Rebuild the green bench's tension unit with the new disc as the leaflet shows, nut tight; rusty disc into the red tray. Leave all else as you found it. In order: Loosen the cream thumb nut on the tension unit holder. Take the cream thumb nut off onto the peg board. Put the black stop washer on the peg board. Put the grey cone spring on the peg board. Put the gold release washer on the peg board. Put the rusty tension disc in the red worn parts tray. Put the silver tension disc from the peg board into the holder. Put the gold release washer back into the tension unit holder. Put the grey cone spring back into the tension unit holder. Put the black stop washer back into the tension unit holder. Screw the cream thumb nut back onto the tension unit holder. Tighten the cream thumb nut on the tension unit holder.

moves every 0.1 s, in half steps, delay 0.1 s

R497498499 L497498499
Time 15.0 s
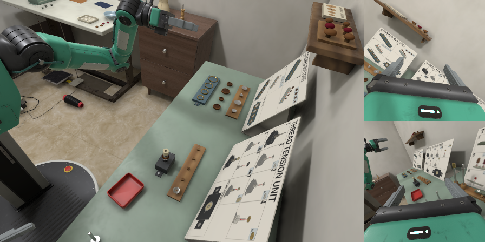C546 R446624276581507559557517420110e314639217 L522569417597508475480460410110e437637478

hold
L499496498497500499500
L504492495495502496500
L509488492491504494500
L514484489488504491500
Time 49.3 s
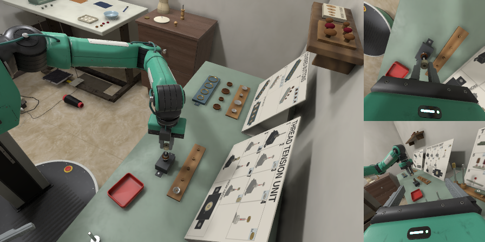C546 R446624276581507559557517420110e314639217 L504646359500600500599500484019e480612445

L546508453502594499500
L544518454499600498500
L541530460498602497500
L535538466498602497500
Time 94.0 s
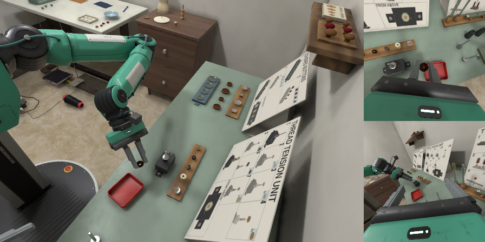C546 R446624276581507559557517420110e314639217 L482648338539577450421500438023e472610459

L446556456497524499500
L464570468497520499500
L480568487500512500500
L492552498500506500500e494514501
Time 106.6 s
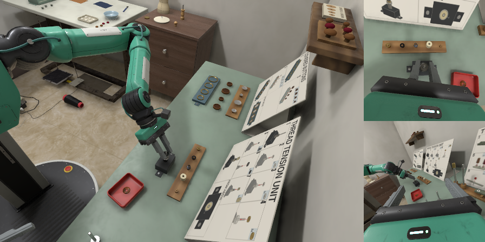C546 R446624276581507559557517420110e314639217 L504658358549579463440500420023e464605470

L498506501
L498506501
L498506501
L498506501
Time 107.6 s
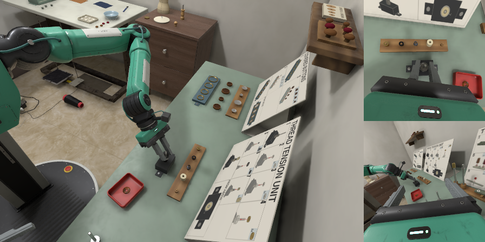C546 R446624276581507559557517420110e314639217 L504661358549579463440500420023e464606470

L497498499
hold
hold
L497498499500500500510
L497498499500500500509
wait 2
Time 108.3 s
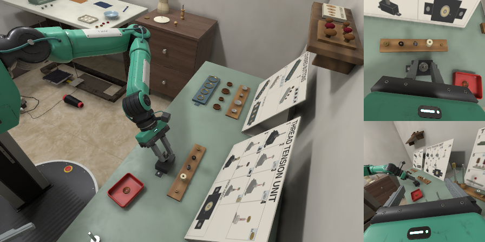C546 R446624276581507559557517420110e314639217 L504661358549579463440500420032e465606470

L498484501
L498458501
L510436508500496500500
L534430521500488500500
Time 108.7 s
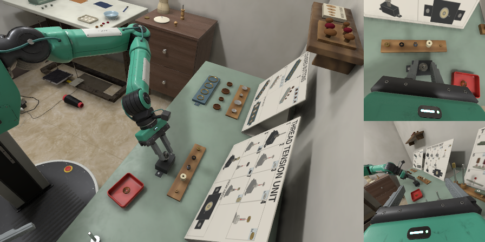C546 R446624276581507559557517420110e314639217 L504658358549579463440500420032e465605470

L563444536500480500500
L587470549500472500500
L599492556499466498500
L600506558502464499500
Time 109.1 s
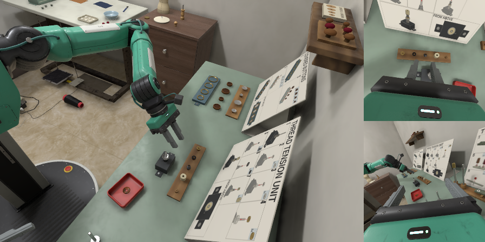C546 R446624276581507559557517420110e314639217 L517647365553579470452500412032e464601471

L588526551502466499500
L564562538499468498500
L536584524499474498500
L514578510502484499500
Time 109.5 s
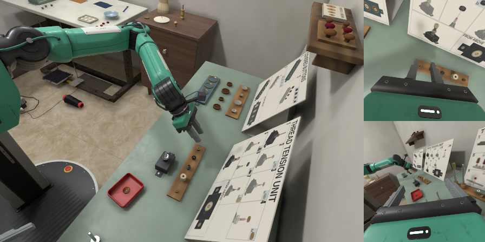C546 R446624276581507559557517420110e314639217 L536656376559579486477499403032e466606469

L502554503502492499500e508520486
L497526499
hold
hold
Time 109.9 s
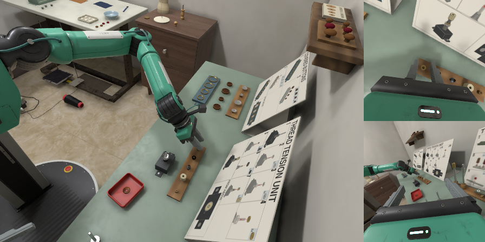C546 R446624276581507559557517420110e314639217 L537666377560579489482500402032e466608467

hold
L497508499
L497518499
L497520499
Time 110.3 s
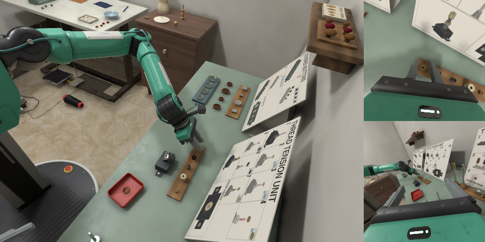C546 R446624276581507559557517420110e314639217 L537667377560579489482500402032e466609467

L498514501
L498508501
hold
hold
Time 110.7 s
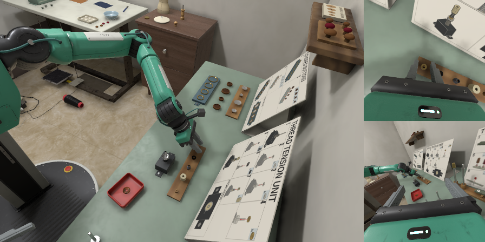C546 R446624276581507559557517420110e314639217 L537670377560579489482500402032e466610466

hold
hold
hold
L498496501
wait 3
L500496500500500500468
hold
L497498499
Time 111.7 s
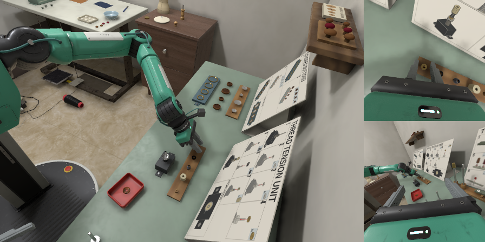C546 R446624276581507559557517420110e314639217 L537670377560579489482500402021e466610467

hold
hold
hold
L498472501
L497442499500502500500
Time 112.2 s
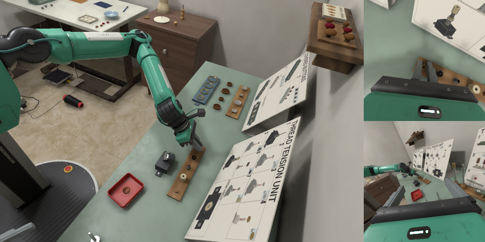C546 R446624276581507559557517420110e314639217 L537670377560579489482500402014e466610466

L490414495500510500500
L478404488500518500500
L457412477499526498500
L433436464500532500500
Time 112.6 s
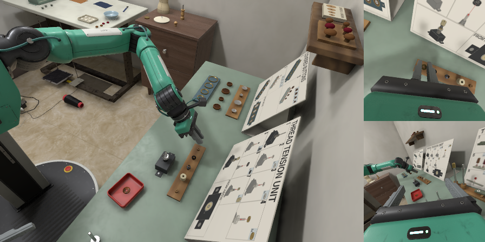C546 R446624276581507559557517420110e314639217 L535655376559579485476500403014e465604469

L414464452500536500500
L403488447500536500500
L402502445500534500500
L409508448500528500500
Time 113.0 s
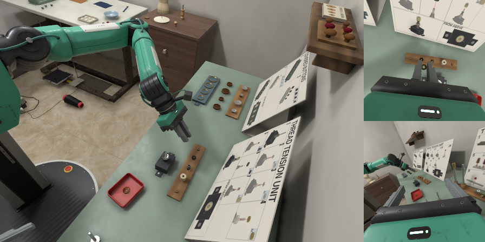C546 R446624276581507559557517420110e314639217 L519646367554579471453500412014e464600472

L433520464498518501500
L458528479498510501500
L480522491
hold
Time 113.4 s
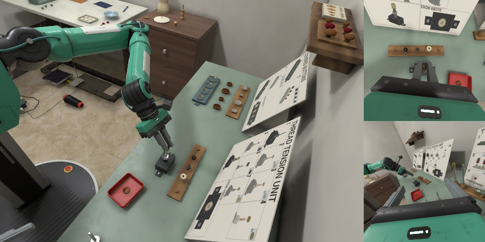C546 R446624276581507559557517420110e314639217 L504651358549579463440500420014e464603471

hold
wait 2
L500500500
L500502500
L497504499
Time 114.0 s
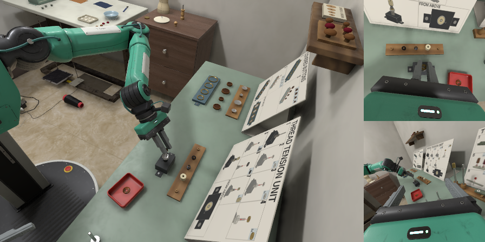C546 R446624276581507559557517420110e314639217 L504652358549579463440500420014e464603471

L497506499
L497506499
L498508501
L498508501
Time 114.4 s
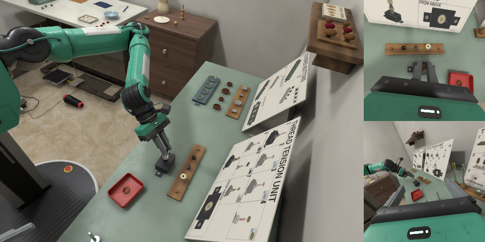C546 R446624276581507559557517420110e314639217 L504653358549579463440500420014e464604470

L498508501
L497508499
L497510499
L498510501
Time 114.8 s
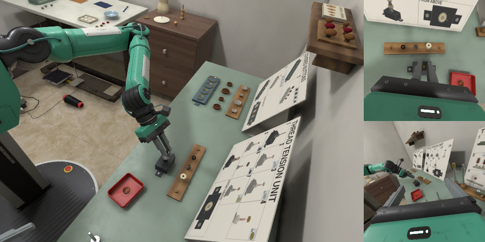C546 R446624276581507559557517420110e314639217 L504656358549579463440500420014e464605470

L498508501
L498508501
L498508501
L498508501
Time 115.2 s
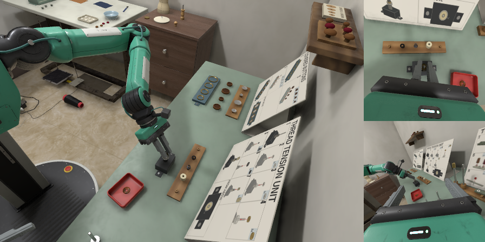C546 R446624276581507559557517420110e314639217 L504658358549579463440500420014e464605470

L498508501
L498510501
hold
L497502499
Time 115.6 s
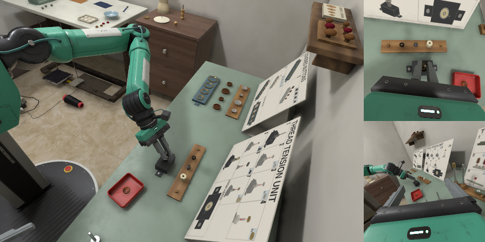C546 R446624276581507559557517420110e314639217 L504660358549579463440500420014e464606470

hold
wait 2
L498500501
L498500501500500500518
hold
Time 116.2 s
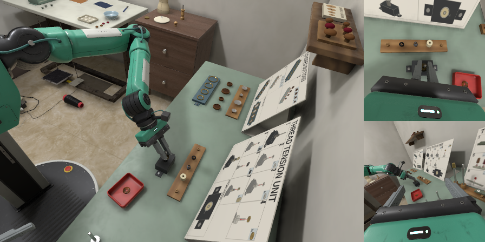C546 R446624276581507559557517420110e314639217 L504660358549579463440500420014e464606470

hold
hold
L497492499
L497470499
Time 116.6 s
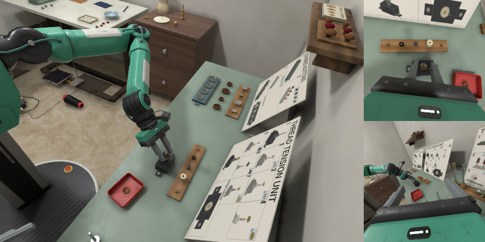C546 R446624276581507559557517420110e314639217 L504661358549579463440500420032e464606470

L503446501500504500500e503478501
L526434493502524499500e501468506
L548436487502546499500
L562464483500562500500
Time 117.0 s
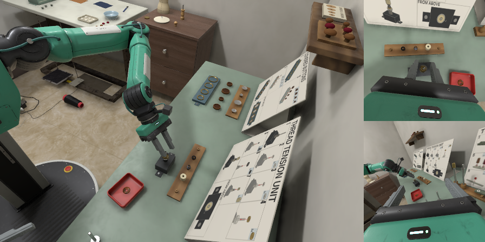C546 R446624276581507559557517420110e314639217 L506652358547579460435500424032e464602471

L567492482498566501500
L563514484497570499500
L546544488499572498500
L531570490499572498500
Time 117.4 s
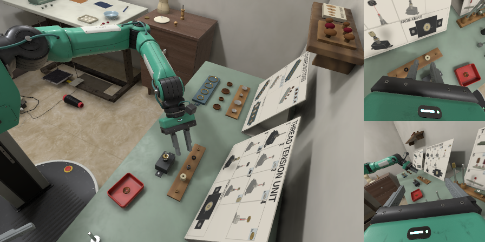C546 R446624276581507559557517420110e314639217 L520649354523579444408499461032e466602469

L515576493499554498500
L503562498499530498500
L497536502502512499500
L496512500502504499500
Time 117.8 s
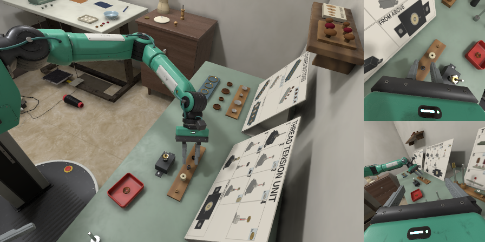C546 R446624276581507559557517420110e314639217 L525664353501579438400500498032e470611462

hold
hold
L498508501
L498516501
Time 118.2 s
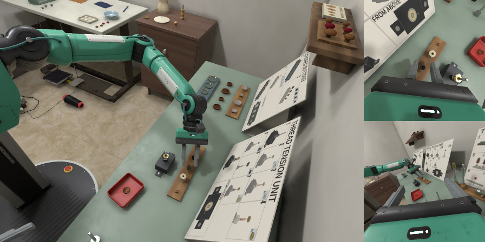C546 R446624276581507559557517420110e314639217 L525666353500579439400500500032e470612461

L498520501
L500514500
L499508498
hold
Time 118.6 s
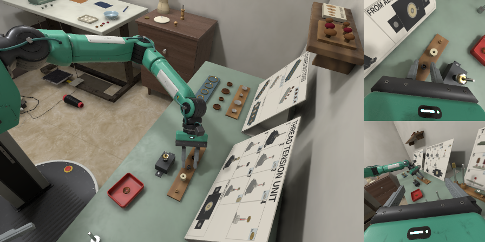C546 R446624276581507559557517420110e314639217 L525670353500579439400500500032e470613461

hold
hold
L498496501500500500468
hold
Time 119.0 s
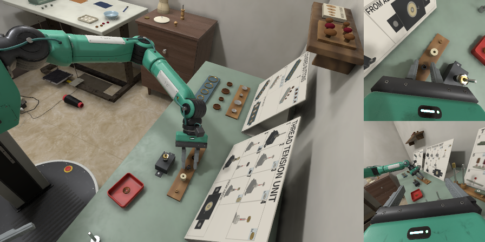C546 R446624276581507559557517420110e314639217 L525670353500579439400500500031e470614461

hold
L497498499
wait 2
L497474499
L496446500500496500500
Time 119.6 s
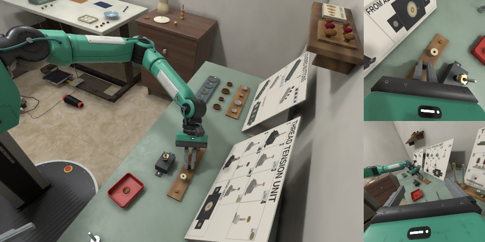C546 R446624276581507559557517420110e314639217 L525670353500579439400500500012e470613461

L492418503500474500500
L484408505500448500500
L470420509500434500500
L457442510500430500500
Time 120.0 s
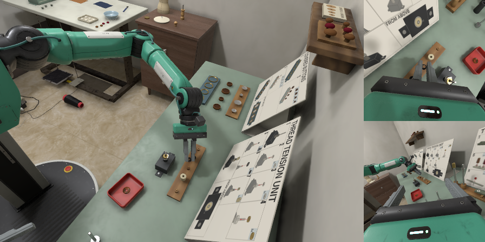C546 R446624276581507559557517420110e314639217 L524656353511579440402500481012e468606465

L446462512500428500500
L432482516500426500500
L429500518498432501500
L444516516498452501500
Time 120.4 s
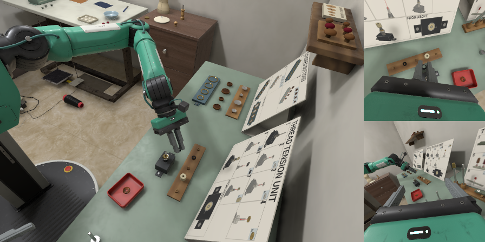C546 R446624276581507559557517420110e314639217 L513647356539579454424500436012e465600471

L463524509500474500500
L482520504
hold
hold
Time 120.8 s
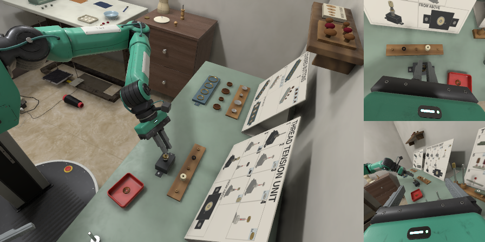C546 R446624276581507559557517420110e314639217 L504651358549579463440500420012e465602470

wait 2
L498500501
L497502499
L497506499
L497506499
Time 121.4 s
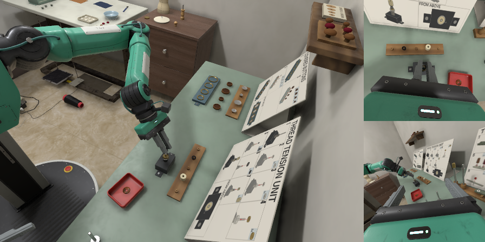C546 R446624276581507559557517420110e314639217 L504651358549579463440500420012e465602470

L498506501
L498508501
L498510501
L497510499
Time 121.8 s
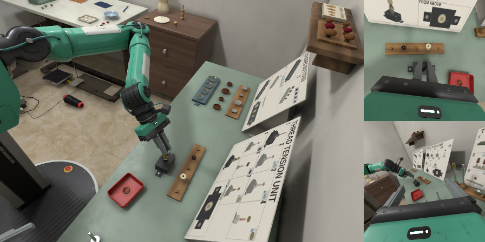C546 R446624276581507559557517420110e314639217 L504653358549579464440500420012e464603470

L497508499
L497508499
L500508500
L500510500
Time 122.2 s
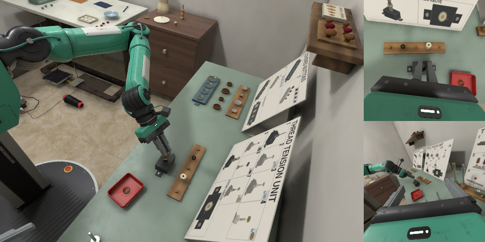C546 R446624276581507559557517420110e314639217 L504656358549579463440500420012e464604470

L498510501
L498510501
L498508501
L497506499
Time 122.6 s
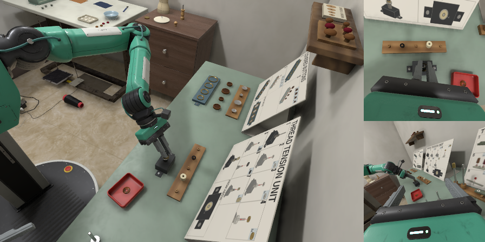C546 R446624276581507559557517420110e314639217 L504658358549579463440500420012e464605470

hold
hold
L498500501500500500522
hold
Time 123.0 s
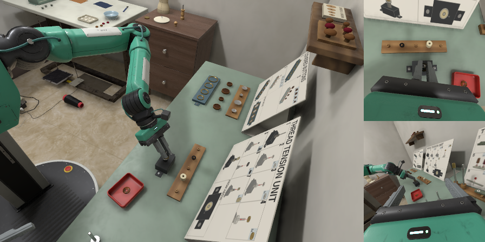C546 R446624276581507559557517420110e314639217 L504659358549579463440500420012e464605470

hold
hold
hold
L497484499
L497462499
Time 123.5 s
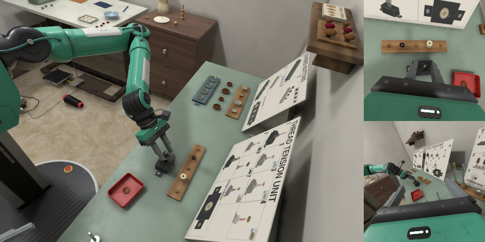C546 R446624276581507559557517420110e314639217 L504659358549579463440500420034e464605470

L512442504
L534438509500504500500
L561452514500508500500
L580474519500510500500
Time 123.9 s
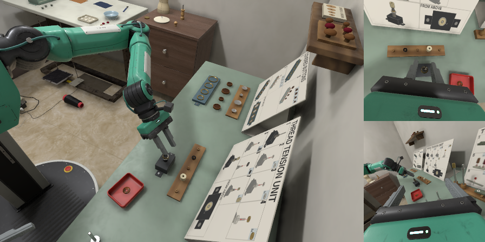C546 R446624276581507559557517420110e314639217 L508649359549579463439500420034e464602471

L588500521500510500500
L586522522500512500500
L567548517499512498500
L540570511499510498500
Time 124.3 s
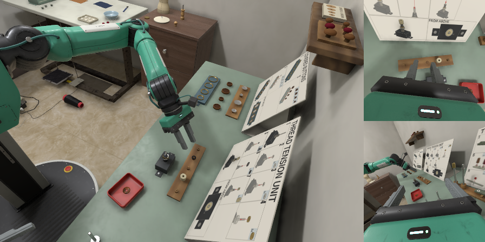C546 R446624276581507559557517420110e314639217 L526649363545579460433500425034e464601471

L517576504500508500500
L504562502e505514492
L498536501
L498512501
